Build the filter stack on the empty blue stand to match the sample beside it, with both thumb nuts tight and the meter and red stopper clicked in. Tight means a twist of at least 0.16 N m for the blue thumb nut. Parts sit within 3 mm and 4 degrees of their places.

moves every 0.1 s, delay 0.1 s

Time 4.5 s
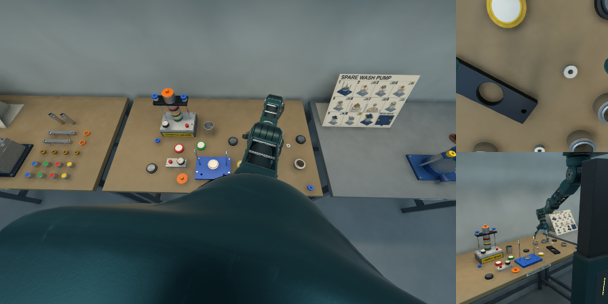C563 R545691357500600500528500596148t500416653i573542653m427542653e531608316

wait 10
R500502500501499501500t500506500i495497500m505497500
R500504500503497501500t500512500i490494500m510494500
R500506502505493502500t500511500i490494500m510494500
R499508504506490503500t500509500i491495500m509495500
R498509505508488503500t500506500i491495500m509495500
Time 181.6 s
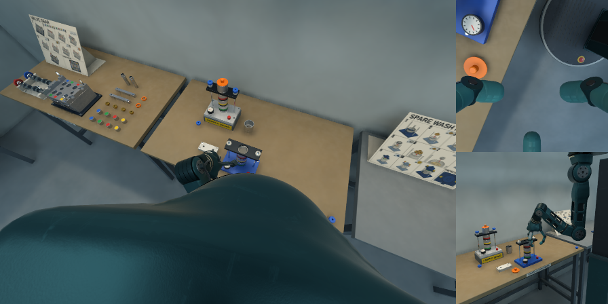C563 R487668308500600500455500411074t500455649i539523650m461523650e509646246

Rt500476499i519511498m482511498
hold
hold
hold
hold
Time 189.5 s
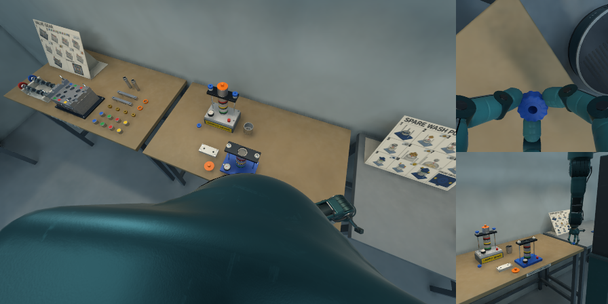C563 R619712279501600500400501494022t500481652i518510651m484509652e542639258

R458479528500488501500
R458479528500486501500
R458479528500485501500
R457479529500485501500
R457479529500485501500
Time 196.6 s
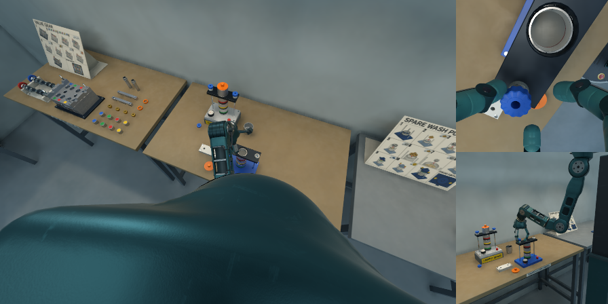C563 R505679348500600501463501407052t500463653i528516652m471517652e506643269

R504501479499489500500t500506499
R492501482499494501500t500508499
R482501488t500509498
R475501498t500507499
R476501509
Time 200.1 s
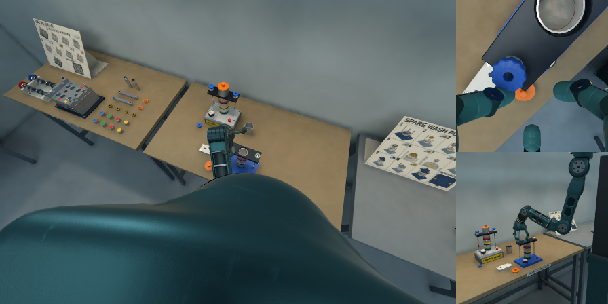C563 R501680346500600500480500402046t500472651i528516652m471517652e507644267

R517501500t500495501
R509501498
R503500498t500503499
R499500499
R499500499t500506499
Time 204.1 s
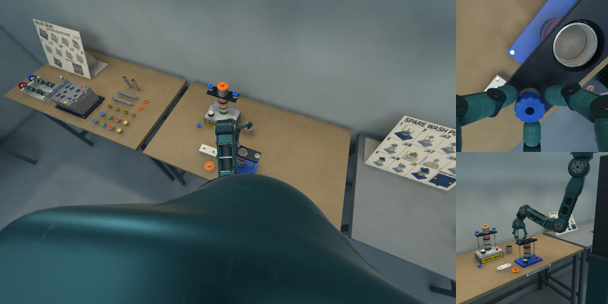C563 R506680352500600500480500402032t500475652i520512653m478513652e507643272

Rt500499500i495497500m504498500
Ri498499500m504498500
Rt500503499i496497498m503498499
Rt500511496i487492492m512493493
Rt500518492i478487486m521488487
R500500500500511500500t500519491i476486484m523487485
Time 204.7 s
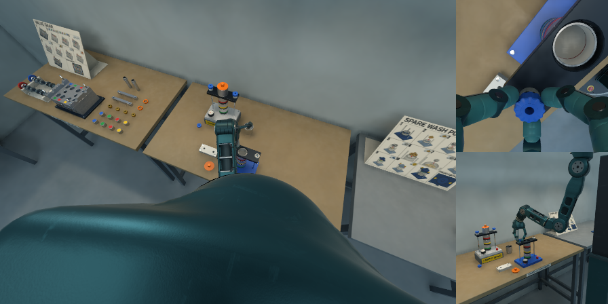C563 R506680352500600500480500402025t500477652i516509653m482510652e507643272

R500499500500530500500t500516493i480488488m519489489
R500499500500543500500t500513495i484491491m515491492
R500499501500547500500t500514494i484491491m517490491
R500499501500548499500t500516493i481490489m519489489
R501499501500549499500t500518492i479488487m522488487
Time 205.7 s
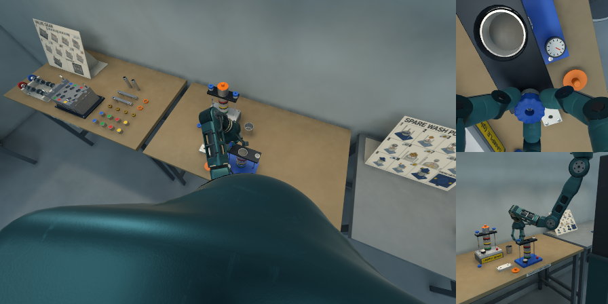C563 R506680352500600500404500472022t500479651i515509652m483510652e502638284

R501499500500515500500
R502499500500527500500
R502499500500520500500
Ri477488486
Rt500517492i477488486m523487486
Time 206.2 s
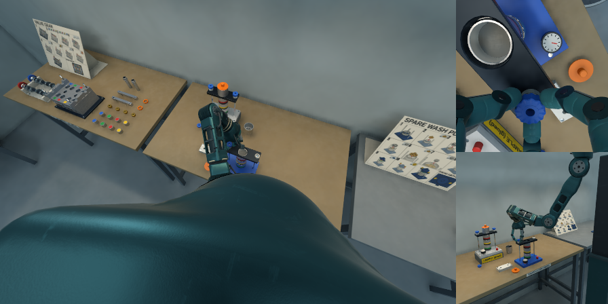C563 R506680352500600500400500497023t500479651i515509652m482510652e501636287

Ri477489486
Rt500513494i483492490m518490490
Rt500504498i494497497m507496497
Rt500499500i501500500m501500500
R501499502t500498500i501501500m499500500
Rt500498500i502501500
Rt500497500i501501500m499501500
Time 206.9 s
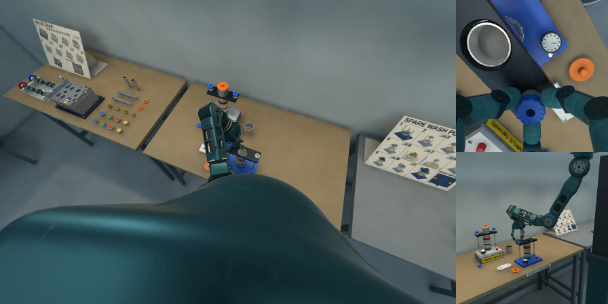C563 R506680352501600501400501498026t500478652i516509652m479512653e501636288

R500500500t500494500i505503499m496502499
Rt500494500i509505499m494504499
Rt500495501i509505500m495503500
Ri506503501
Ri502501501
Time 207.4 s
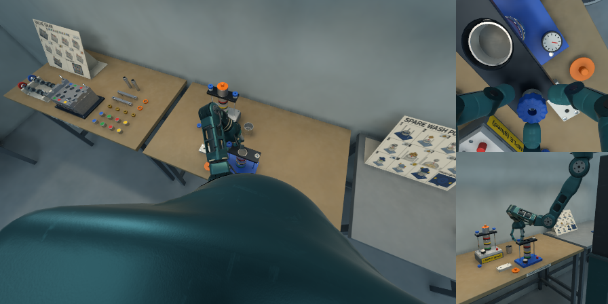C563 R506680352500600501400500498041t500471652i525514652m474515652e501636288

hold
R500498500
R500493500500495500500
R500488500500490500500
R500485500499487500500
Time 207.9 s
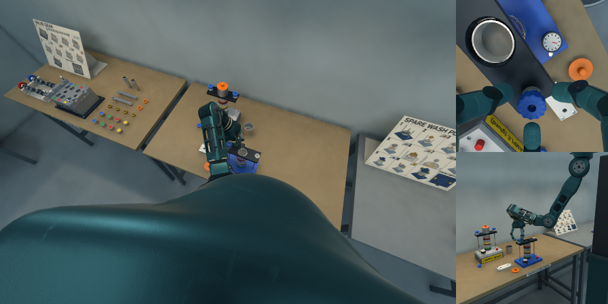C563 R506678352500600501400500493044t500470652i527515653m473515652e501636288

R500483500500486500500
R500484500500486500500
R500487499500488500500
R500492500500493500500
hold
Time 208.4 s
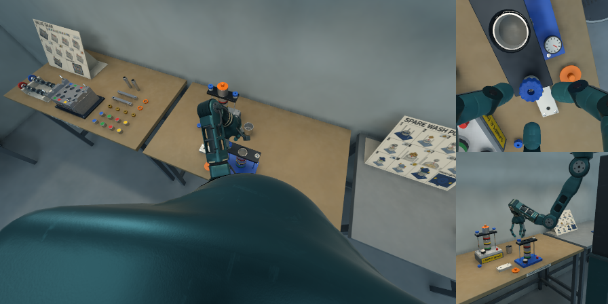C563 R506670352500600500405500470044t500470652i527515653m473515652e501637286

hold
hold
B500500502
B500500508
B500500518
B500500528
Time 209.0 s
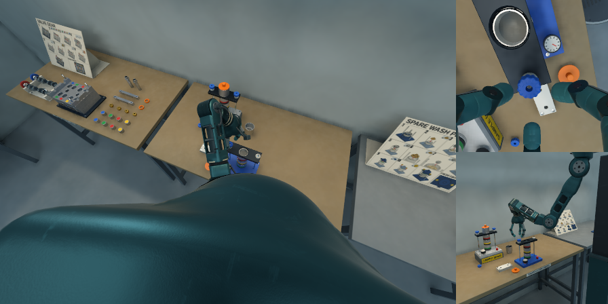C563 R506669352500600500405500469044t500470652i527515653m473515652e501637286

R499500500 B500500536
B500500544
R499500500 B500500552
B500500559
B500500564
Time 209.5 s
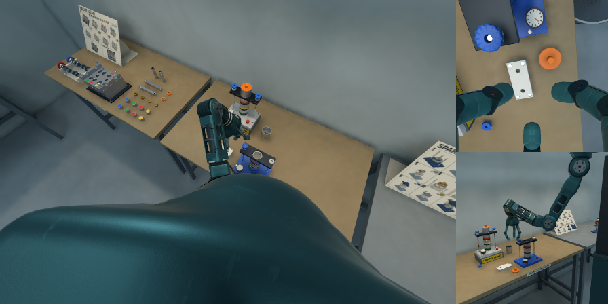C563 R506669352500600500405500469044t500470652i527515653m473515652e502637286

B500500569
R499500500 B500500574
B500500577
B500500579
B500500581
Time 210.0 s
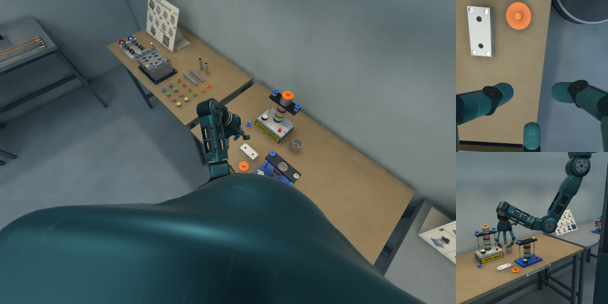C563 R506670352500600500405500469044t500470652i527515653m473515652e502636286

B500500581
B500500579
B500500577
B500500574
B500500570
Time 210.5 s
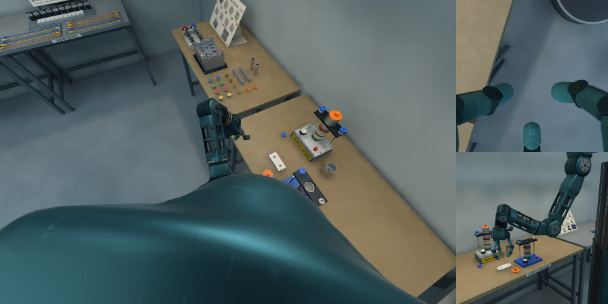C563 R506669352500600500405500469044t500470652i527515653m473515652e502636286

B500500565
B500500559
B500500551
B500500543
R501500500 B500500535
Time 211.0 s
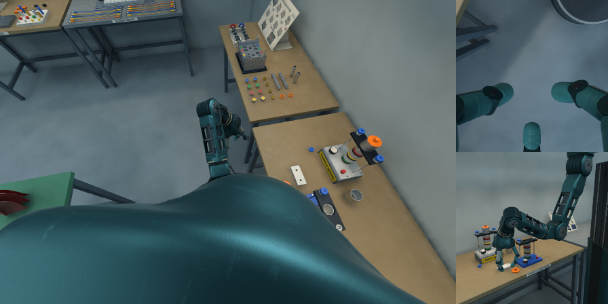C563 R506669352500600500405500469044t500470652i527515653m473515652e502636286

B500500527
R502500499 B500500517
B500500508
B504500497
B515500483
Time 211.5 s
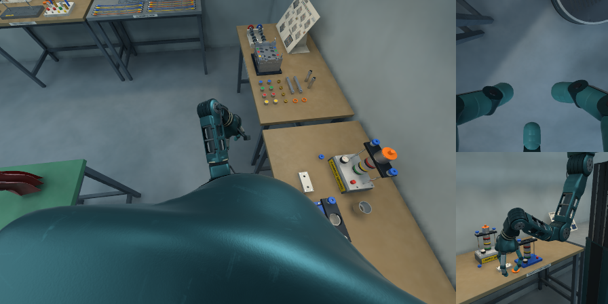C563 R506669352500600500405500469044t500470652i527515653m473515652e501637286

R501500502 B528499468
R503502505 B540498455
B550498445
B557497438
B561496432
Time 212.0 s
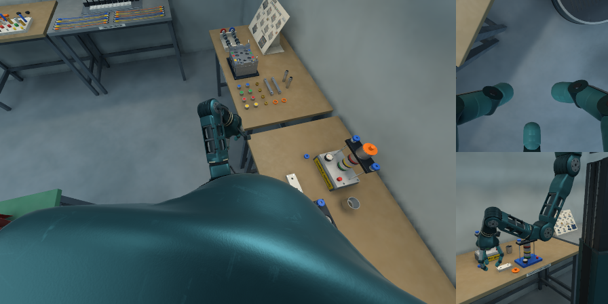C563 R507669352500600500405501469044t500470652i527515653m473515652e499637283

R502499499 B562496432
B559496436
B553497442
B546498451
B535498462
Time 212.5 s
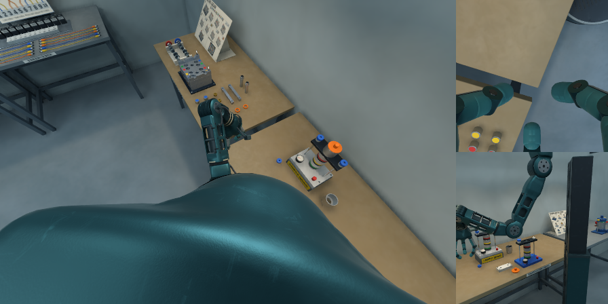C563 R506670352500600500405500469044t500470652i527515653m473515652e499637283

B523499474
R498498496 B510499490
R497498495
hold
R498499498
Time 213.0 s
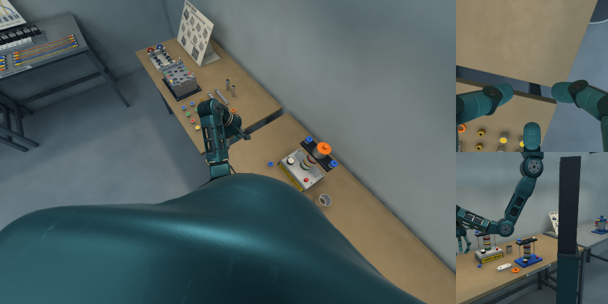C563 R506670352500600500405500469044t500470652i527515653m473515652e501637286

hold
hold
hold
hold
hold
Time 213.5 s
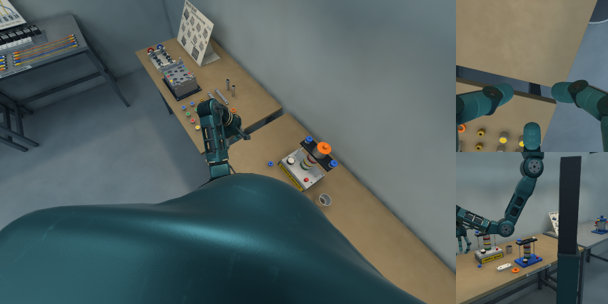C563 R506670352500600500405500469044t500470652i527515653m473515652e501637286

hold
R511509499500499500500t500498500i501500500
R524519500500497500500
R535527499500496500500t500499500
R541532498500495500500
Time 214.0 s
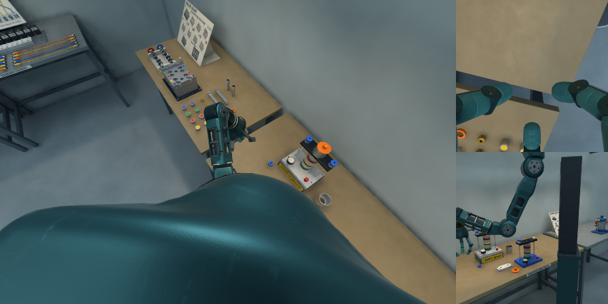C563 R513675352500600500406500466046t500469652i527516653m473515652e503638284

R543534497500494500500
R543534497501494500500
R543534497501493500500
R543534498501493499500
R544534498501494499500
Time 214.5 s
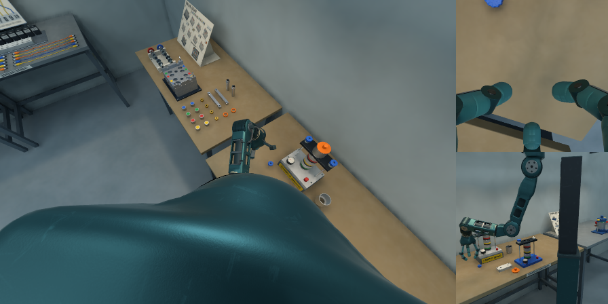C563 R536694351500600499410499455046t500469652i527516653m473515652e512641278

R543534498501494500500
R544534498501494500500
R543533498501494499500
R536528498501495499500
R528521499500496499500
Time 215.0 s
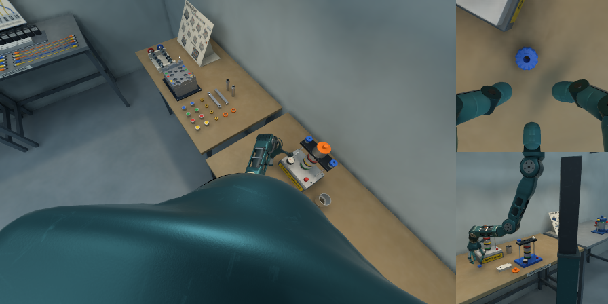C563 R560712349499600500416499446046t500469652i527516653m473515652e520639280

R515511500
hold
hold
hold
R500500500
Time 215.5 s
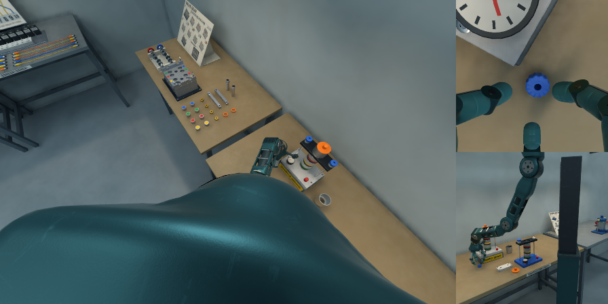C563 R565716349500600500417500444046t500469652i527516653m473515652e525637283

hold
R501503498t500502499i496498499m503498499
R501508495t500510497i487493495m512493495
R501515494t500503499i495497498m504498498
R501520495501500500500t500510497i488493495m512493495
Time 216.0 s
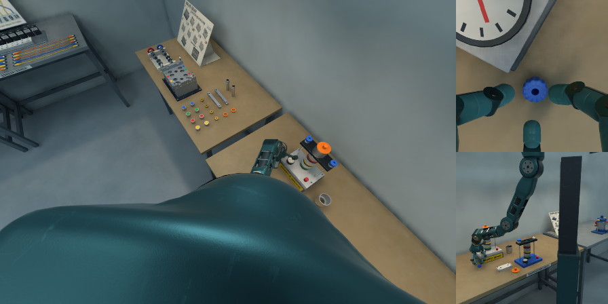C563 R565719348500600500417500444032t500474651i521512650m479512650e524637282

R501518497t500496502i506503503m494503503
R500511499
R499506500i509505504m491505504
Ri504502501
R500500500m499501500
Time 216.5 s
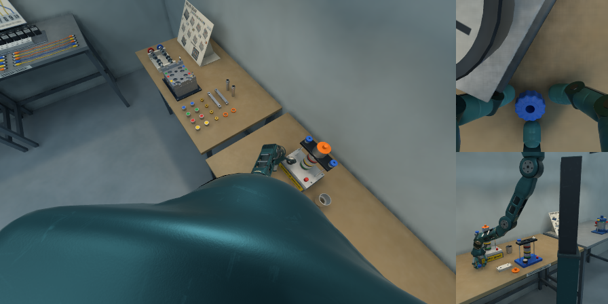C563 R566726347500600500417500444040t500472652i525514653m475514652e526636285

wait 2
Rt500505500i496497500m504498500
hold
Rt500505500i496497500m504498500
Rt500505500i495497500m504498500
Rt500505500m504498500
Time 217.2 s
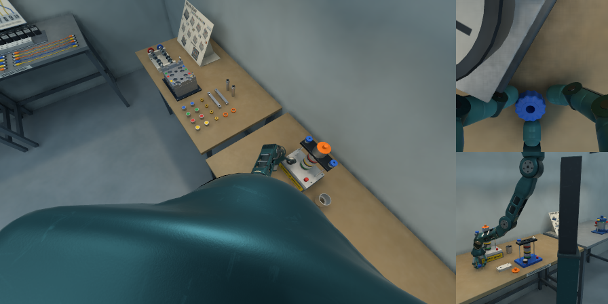C563 R566726347500600500417500444033t500476653i521512653m478513652e526636285

Rt500505500i495497500m504498500
Rt500503500i498499500m504498500
Rt500504498i495497498m504498498
Rt500511495i486492492m513492493
Rt500518491i477487486m521488487
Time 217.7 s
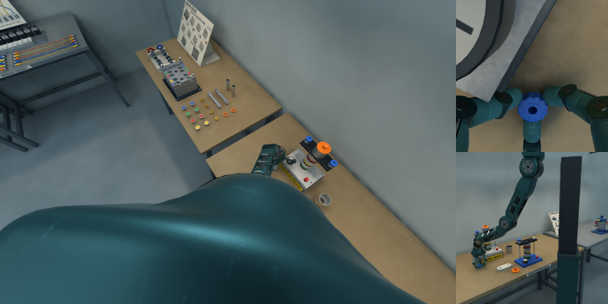C563 R566726347500600500417500444025t500480653i518511653m481511653e526636285

R500499500t500519490i475486485m523487486
R500497500t500519490
R498491498
R496481494
R493474490
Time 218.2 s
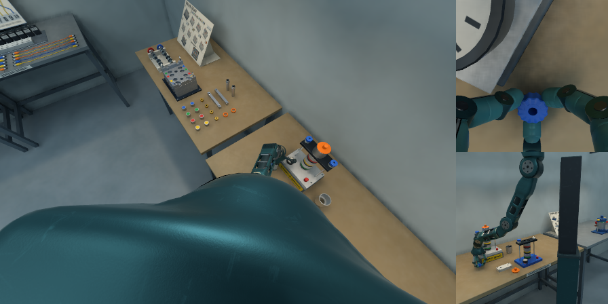C563 R565723346500600500417500444022t500482652i517510652m482510652e525637283

R491470486
R491471484
R492474484
R495482489
R498492495
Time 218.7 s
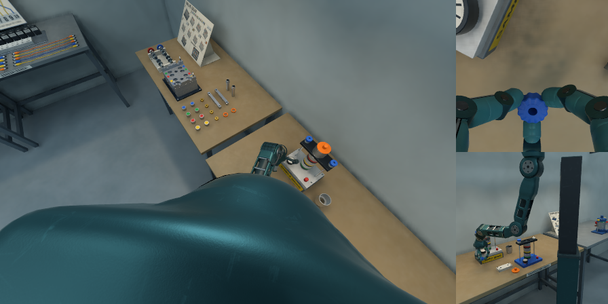C563 R561708339500600501417501444022t500482652i517510652m482510652e519643270

hold
hold
B499500499
B496500490
B491500473
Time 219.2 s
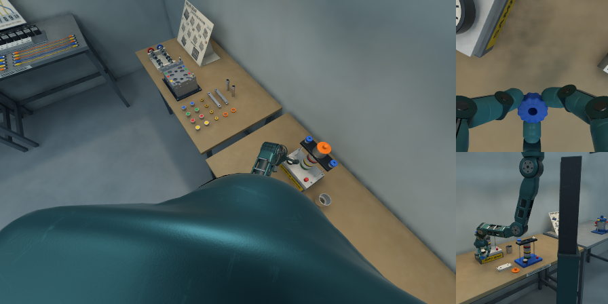C563 R561707338500600500417500444022t500482652i517510652m482510652e518643268

B485501453
B480501438
R501499497 B478502430
R501499498 B478502427
B480502434
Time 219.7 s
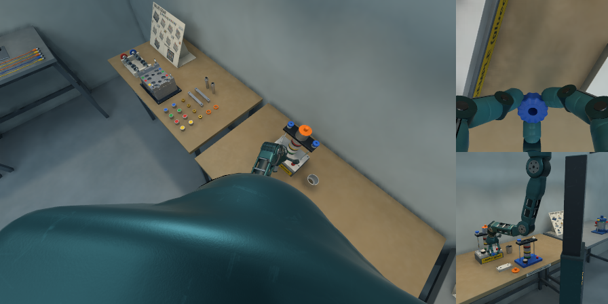C563 R561707338500600500417500444022t500482652i517510652m482510652e517643270

B485501449
B491501469
R499501502
R498501503
hold
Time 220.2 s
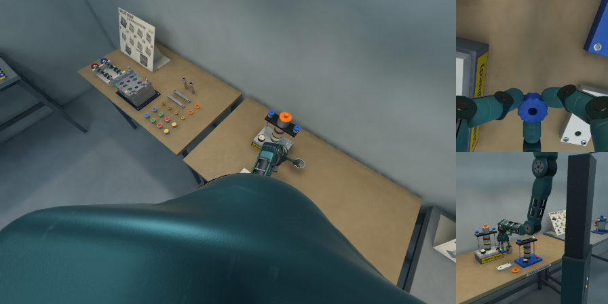C563 R561707338500600501417500444022t500482652i517510652m482510652e518643269

R500500500
hold
hold
hold
hold
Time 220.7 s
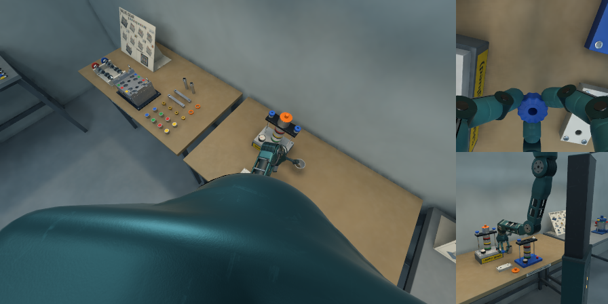C563 R561707338500600501417500444022t500482652i517510652m482510652e518643269

R505490494500501500500
R511479486500503500500
R515472478500504500500
R518467472500505500500
R519465467499506500500
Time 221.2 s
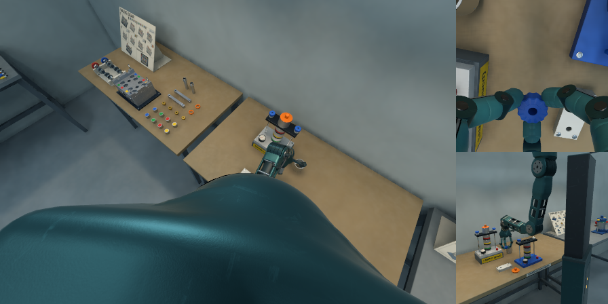C563 R566697331500600501415501448022t500482652i517510652m482510652e518644265

R520465464499507500500
R518467461499508501500
R517468459499508500500
R516470457499508500500
R516472455499509500500
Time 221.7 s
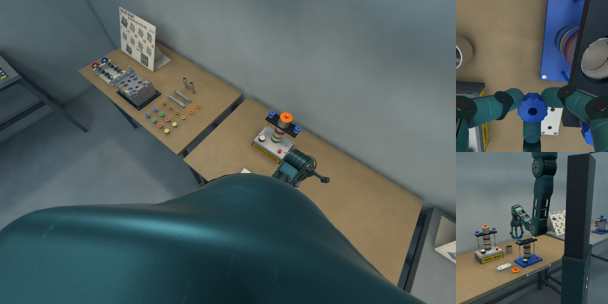C563 R576679310500600501408501460022t500482652i517510652m482510652e517645258

R515477456499509500500
R514484458499509500500
R512492462499508500500
R511499467499507500500
R508505474499506500500
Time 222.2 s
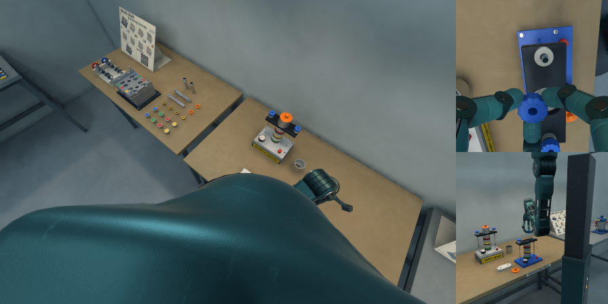C563 R583669287500600501403500475022t500482652i517510652m482510652e517645254

R506508481499505500500
R503506489
hold
hold
hold
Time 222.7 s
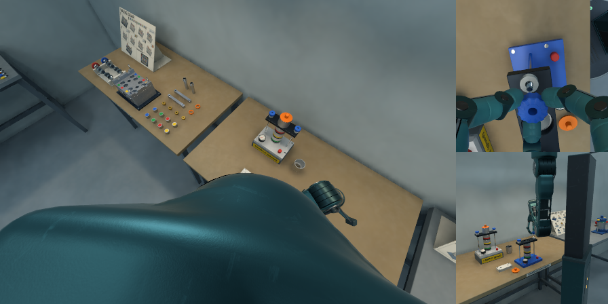C563 R585672280500600500402500481022t500482652i517510652m482510652e516646252

R502503500
R504507500
R504510500
R502511500
R501511500
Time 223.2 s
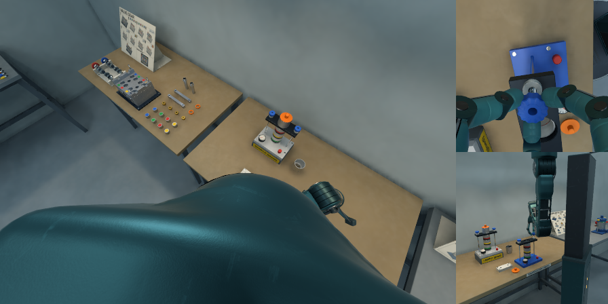C563 R587675280500600500402500481022t500482652i517510652m482510652e515646251

R500510500
R500507500
R500507500500504500500
R500503500500522500500
R500501500500541500500
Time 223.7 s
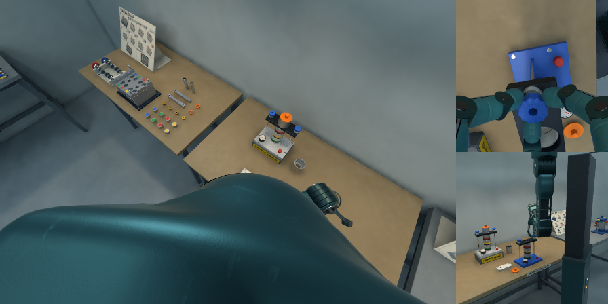C563 R587679280500600500401500487022t500482652i517510652m482510651e514646251

R500501500500550500500
R500501501500552500500
R500501501500552500500
R500501501500549500500
R500501501499530500500
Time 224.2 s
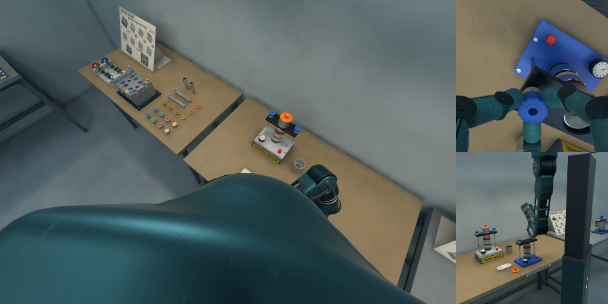C563 R587679280500600501430500572022t500482652i517510652m483510651e522645257

R501501501499511500500
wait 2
Rt500514493i482490490m517490491
Rt500505498i493496497m506497497
Rt500499500i501500500m499500500
Rt500499500
